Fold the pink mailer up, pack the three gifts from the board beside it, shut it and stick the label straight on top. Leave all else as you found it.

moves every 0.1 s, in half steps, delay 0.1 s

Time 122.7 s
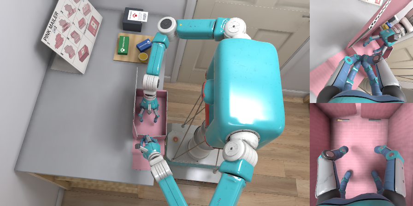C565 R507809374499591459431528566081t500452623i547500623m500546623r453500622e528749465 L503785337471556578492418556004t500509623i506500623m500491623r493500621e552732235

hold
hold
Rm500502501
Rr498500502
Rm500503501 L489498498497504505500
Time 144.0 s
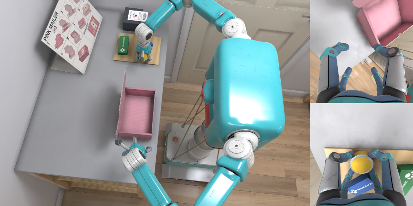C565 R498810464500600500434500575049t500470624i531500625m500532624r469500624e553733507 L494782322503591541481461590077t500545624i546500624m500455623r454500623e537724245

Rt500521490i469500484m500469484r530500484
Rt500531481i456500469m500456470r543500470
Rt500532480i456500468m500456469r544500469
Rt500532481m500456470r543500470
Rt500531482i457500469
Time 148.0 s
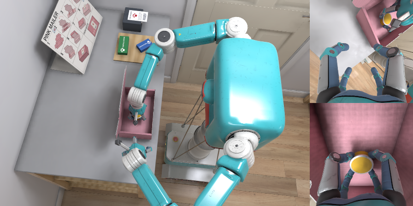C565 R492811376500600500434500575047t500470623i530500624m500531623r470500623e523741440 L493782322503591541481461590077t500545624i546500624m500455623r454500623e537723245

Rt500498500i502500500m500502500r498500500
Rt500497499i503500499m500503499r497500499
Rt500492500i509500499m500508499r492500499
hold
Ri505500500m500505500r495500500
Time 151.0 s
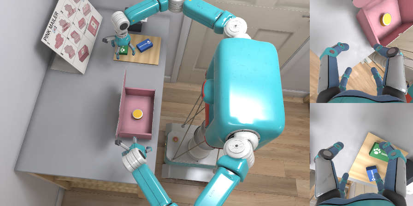C565 R470788462501600500547500588105t500440623i560500624m500559624r441500623e536727491 L493782322503591541481461590077t500545624i546500624m500455623r454500623e537723245

R499532606501550503500
R506540594501540503500
R507528557502524501500
R503508518
hold
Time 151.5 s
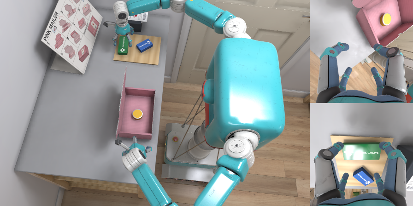C565 R469796484500600500575500567105t500440623i560500624m500559624r441500623e540731495 L493782323503591541481461590077t500545624i546500624m500455623r454500623e537723245

hold
R503514499
R501532498500498500500
R501540498
R502540501
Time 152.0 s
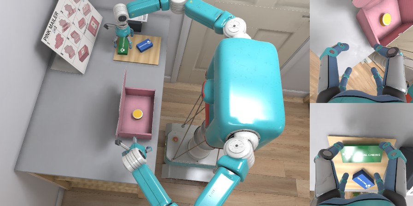C565 R469801484500600500574500567105t500440623i560500624m500559624r441500623e540733495 L493782322503591541481461590077t500545624i546500624m500455623r454500623e537723245

R502540501500498500500
R503536499
R501518498
hold
R502498501
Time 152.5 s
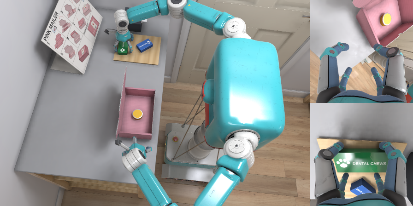C565 R469810484500600500573500568105t500440623i560500624m500559624r441500623e539738493 L493782322503591541481461590077t500545624i546500624m500455623r454500623e537723245

Rt500505500i498500500m500497500r503500500
Rt500513500i490500500m500489500r511500500
Rr511500500
Ri490500500m500489500r511500500
Rt500491500i490500500m500489500r511500500
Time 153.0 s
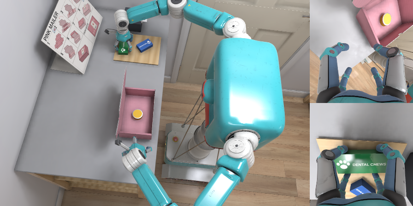C565 R469810484500600500573500568084t500452623i551500624m500549624r451500623e539738493 L493782322503591541481461590077t500545624i546500624m500455623r454500623e537723245

Rt500490500i490500500m500489500r512500500
Rt500496499i500500499m500499499r500500499
Rt500516499i481500497m500482496r517500496
Rt500531496i461500489m500464487r534500488
Rt500537491i449500479m500453477r545500479
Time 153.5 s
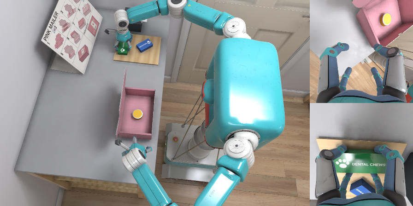C565 R469810484500600500573500568079t500450623i547500623m500542623r460500623e539738493 L493782322503591541481461590077t500545624i546500624m500455623r454500623e537723245

Rr543500479
hold
hold
R501460498
R502422497
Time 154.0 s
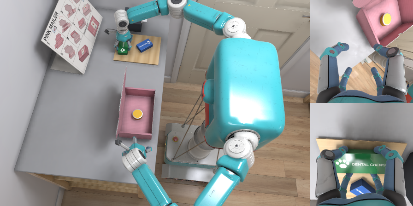C565 R469809484500600500573500568076t500452623i546500623m500541623r461500622e539738493 L493782322503591541481461590077t500545624i546500624m500455623r454500623e537723245

R509410489499494502500
R518418476500484500500
R535438446500468500500
R553460420500452500500
R561474406500444500500
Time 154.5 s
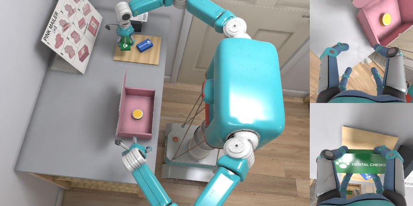C565 R475790476500600500560500580076t500452623i546500623m500541623r461500622e543728498 L493782322503591541481461590077t500545624i546500624m500455623r454500623e537723245

R559478400498442499500i451501479r543501479
R557482397499444497500i451501479r543501479
R553486399501444498500i451502479r543502479
R550488397500444500500i451502479r542502479
R547490393498446499500i451502479r542502479
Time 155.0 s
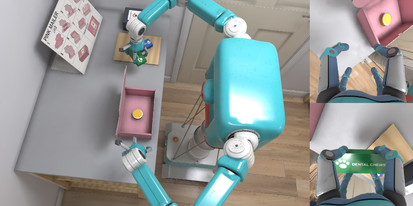C565 R490785449500600501510499600076t500452623i546500623m500541623r461500622e543725499 L493782322503591541481461590077t500545624i546500624m500455623r454500623e537723245

R538490390498450499500i451502479r543502479
R529492390500454500500i451502479r542502479
R516494387500460500500t500533491i451502479r542502479
R504496385498466499500i451502479r542502479
R492498385498470499500i451502479r542502479e453500409
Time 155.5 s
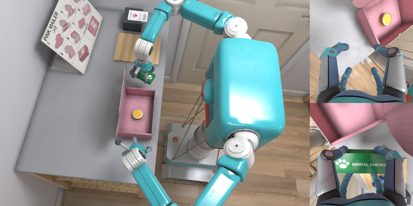C565 R498784418500600500467500594076t500452623i546500623m500541623r461500622e533726485 L494782322503591541481461590077t500545624i546500624m500455623r454500623e537723245

R488500385500474500500i451503479r542502479
R488500385500476500500i451503479r542503479
R487500386499478502500i451503479r542503479
R486502388499478502500i451503479r542503479
R486506388499478502500i451503478r542503479
